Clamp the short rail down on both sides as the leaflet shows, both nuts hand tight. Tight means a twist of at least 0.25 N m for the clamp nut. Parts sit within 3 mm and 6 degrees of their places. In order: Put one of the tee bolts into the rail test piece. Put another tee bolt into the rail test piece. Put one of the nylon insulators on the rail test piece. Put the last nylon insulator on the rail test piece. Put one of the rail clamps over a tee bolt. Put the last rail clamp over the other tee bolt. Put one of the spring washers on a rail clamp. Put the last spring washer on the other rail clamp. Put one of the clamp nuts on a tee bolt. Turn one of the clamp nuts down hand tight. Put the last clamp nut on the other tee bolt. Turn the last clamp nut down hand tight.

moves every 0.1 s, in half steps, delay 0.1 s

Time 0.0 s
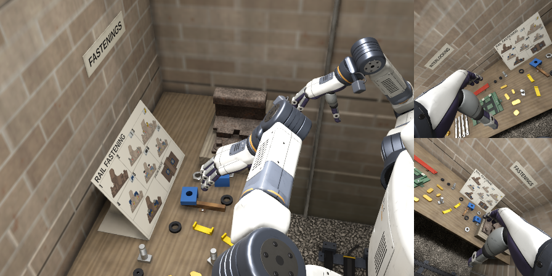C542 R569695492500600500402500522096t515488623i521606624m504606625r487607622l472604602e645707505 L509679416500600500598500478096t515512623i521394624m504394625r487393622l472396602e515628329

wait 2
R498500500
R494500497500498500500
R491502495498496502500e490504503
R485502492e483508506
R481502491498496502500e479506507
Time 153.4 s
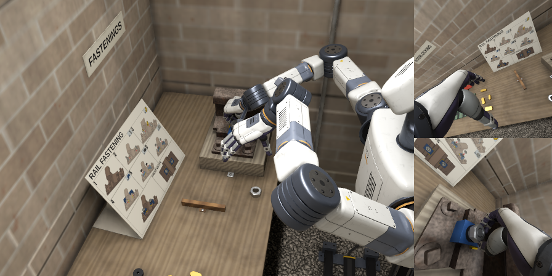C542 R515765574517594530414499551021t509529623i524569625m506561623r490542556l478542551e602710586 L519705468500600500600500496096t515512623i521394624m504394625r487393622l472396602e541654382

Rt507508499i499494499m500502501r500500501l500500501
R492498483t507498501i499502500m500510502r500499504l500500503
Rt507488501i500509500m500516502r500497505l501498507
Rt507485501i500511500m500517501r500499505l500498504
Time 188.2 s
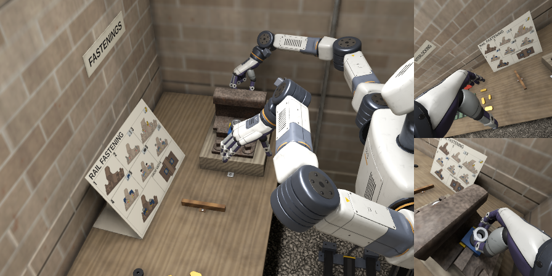C542 R523759613502594466400501496033t516523624i524571625m507571625r490543556l478541551e613704587 L519705467500600500600500496096t515512623i521394624m504394625r487393622l472396602e541654382

R500510500500518500500
R504504501500538500500
R506504501500558498500
R506504501500568498500
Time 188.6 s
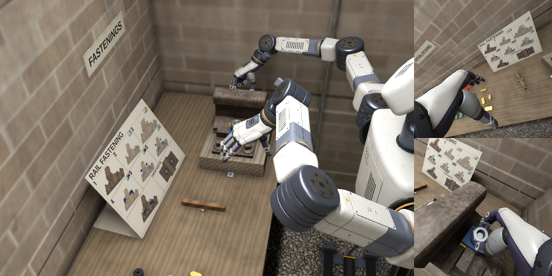C542 R523761613499594466400501504033t516522624i524570625m507571625r490543556l478541551e617704587 L519705467500600500600500496096t515512623i521394624m504394625r487393622l472396602e541654382

R504504499500572500500
R504504499500570500500
R504504499500568500500
R502504498500558500500e520496499
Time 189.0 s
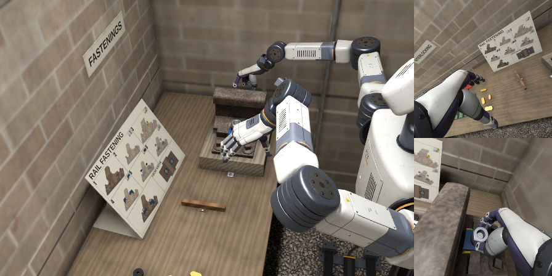C542 R524761613482594471416501554033t516523624i524570625m507571625r490543556l478541551e629704586 L519705467500600500600500496096t515512623i521394624m504394625r487393622l472396602e541654382

R502504498500546500500t503527492i498488497m499488496
R500504498500530500500t501512497i499494499m499494498
Rt500499500i500501500m500501500
Rt500497500i500503500m500502500
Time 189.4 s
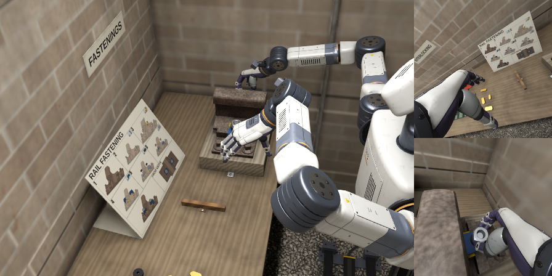C542 R524761613474594478437501578033t516522624i524571625m507571625r490543556l478541551e632703586 L519705467500600500600500496096t515512623i521394624m504394625r487393622l472396602e541654382

R500504502500500498500t501496500i500504500m500504500
R500502502t500491500i500509500m500509500r500499502l500499502
Rt500493500i500506500m500507500r500498506l500499503
Rt499496500r500500505l501497504
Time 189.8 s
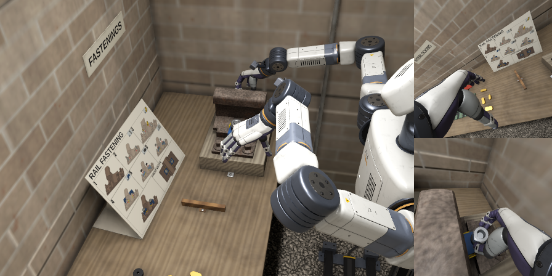C542 R524762613473594478439501580041t516518624i524575625m507575625r490543556l478541551e632703586 L519705467500600500600500496096t515512623i521394624m504394625r487393622l472396602e541654382

Rr500499503l501499505
Rr500500502
Rr500500502l500501503
Rt500501500r500500502l500500502
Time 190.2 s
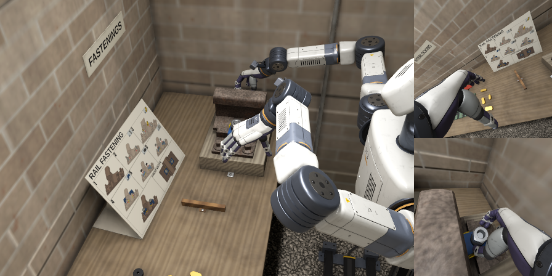C542 R524762613473594479439501580052t515513624i524580625m507581625r490541562l479539557e632703586 L519705467500600500600500496096t515512623i521394624m504394625r487393622l472396602e541654382

Rr500500502
Rr500500502
R490500499500496500500
R462498499500486500500r500499501
R437498505500476500500r500499501
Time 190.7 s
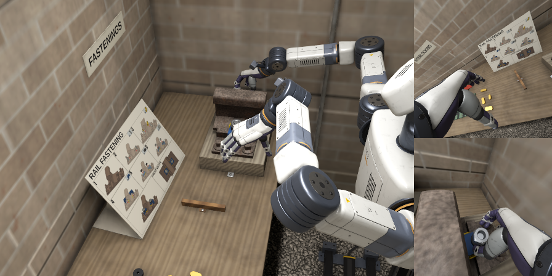C542 R523762613474594478439501579052t515513624i524580625m507581625r490541565l478539559e631703586 L519705467500600500600500496096t515512623i521394624m504394625r487393622l472396602e541654382

R434500521500472500500
R450502539502472500500
R480500554502470502500t499506500
R513500554502474502500t496506500
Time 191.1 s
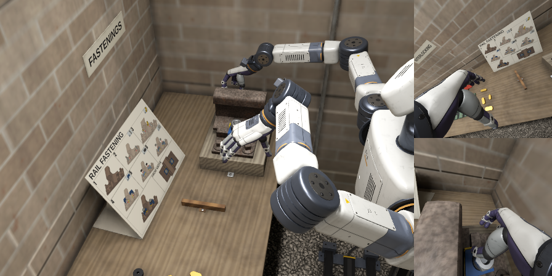C542 R511762617479594474423501564054t519510624i524580625m507581625r490540566l478539559e618704587 L519705467500600500600500496096t515512623i521394624m504394625r487393622l472396602e541654382

R545502543t494503500
R562504517500494500500t493499500
R563504485t494495500
R544502458t496493500
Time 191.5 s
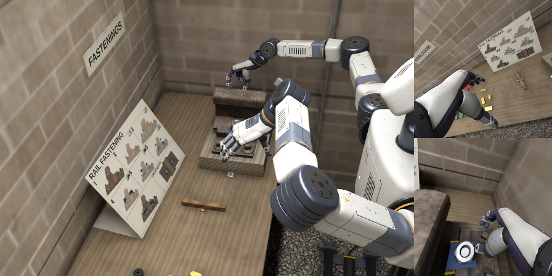C542 R517761624480594472418500557045t515520624i524580625m507581625r490540566l478539559e620704587 L519705467500600500600500496096t515512623i521394624m504394625r487393622l472396602e541654382

R514500443t500494500
R485500445
R457502460t505497501
R442502482t506500501
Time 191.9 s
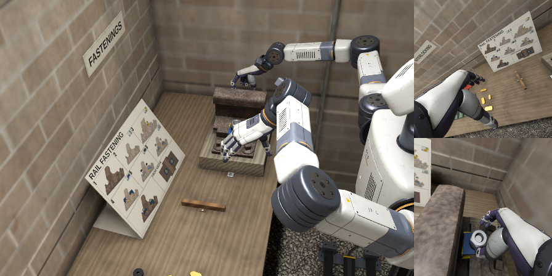C542 R521762613481594472418500557055t509510624i524580625m507581625r490540566l478539559e628703586 L519705467500600500600500496096t515512623i521394624m504394625r487393622l472396602e541654382

R442500512t506504501
R456500538t505507500
R482500558t502509500
R512502562t498508499
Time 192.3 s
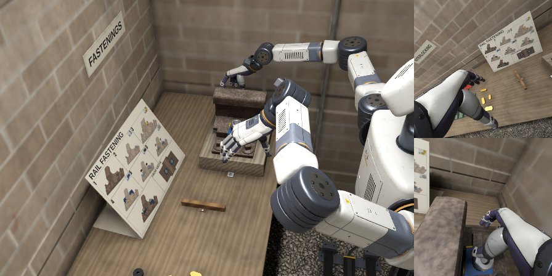C542 R511762616481594471417500556055t520510625i524580625m507581625r490540566l478539559e617704587 L519705467500600500600500496096t515512623i521394624m504394625r487393622l472396602e541654382

R542502548t495505499
R559504524t493500500
R562504492t492495501
R549504464t494491501e559498494 Le498500500
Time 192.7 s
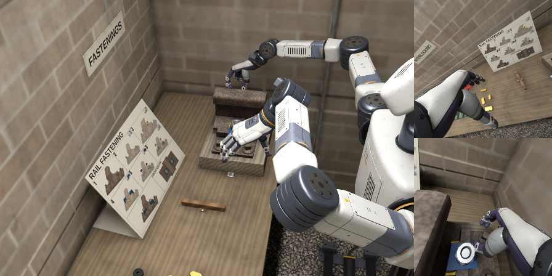C542 R518762624480594472418500557042t516523623i524580625m507581625r490540566l478539559e619703587 L519705467500600500600500496096t515512623i521394624m504394625r487393622l472396602e541654382

R520502444t497490501
R488500442t501491500
R462502454t504493500
R444500478t506497501
